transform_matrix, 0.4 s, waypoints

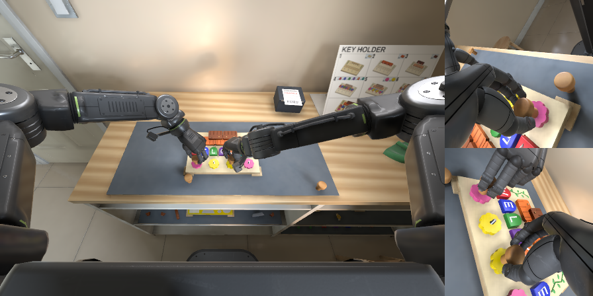R 443 -34 67, -1 -2 -100, 79 62 -2, 26, tips 14 20 104, 21 58 106, 5 59 105, -9 36 47, -19 35 43. L 445 94 67, 0 2 -100, 50 87 2, 26, tips 13 -19 105, 19 -58 105, 4 -57 106, -9 -35 47, -18 -36 43. Base. Head 0 54. Camera 128 0 567, 59 0 -81, 0 -100 0
right matrix: -0.617 0.787 -0.011 0.443 0.787 0.617 -0.020 -0.034 -0.009 -0.021 -1.000 0.067; gripper: 0.026; thumb: 0.014 0.020 0.104; index: 0.021 0.058 0.106; middle: 0.005 0.059 0.105; ring: -0.009 0.036 0.047; little: -0.019 0.035 0.043
left matrix: -0.868 0.496 0.001 0.445 0.496 0.868 0.018 0.094 0.008 0.016 -1.000 0.067; gripper: 0.026; thumb: 0.013 -0.019 0.105; index: 0.019 -0.058 0.105; middle: 0.004 -0.057 0.106; ring: -0.009 -0.035 0.047; little: -0.018 -0.036 0.043
base: 0.000 0.000 0.000
head: 0.001 0.941

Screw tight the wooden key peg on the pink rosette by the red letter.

right matrix: -0.967 0.253 -0.002 0.444 0.253 0.967 -0.006 -0.034 0.001 -0.006 -1.000 0.069; gripper: 0.028; thumb: 0.014 0.019 0.104; index: 0.020 0.059 0.105; ring: -0.009 0.036 0.046; little: -0.018 0.035 0.043
left matrix: -0.992 -0.128 -0.008 0.444 -0.128 0.992 0.008 0.096 0.007 0.009 -1.000 0.068; gripper: 0.028; thumb: 0.013 -0.018 0.105; index: 0.019 -0.057 0.105; middle: 0.004 -0.058 0.106; ring: -0.009 -0.036 0.047
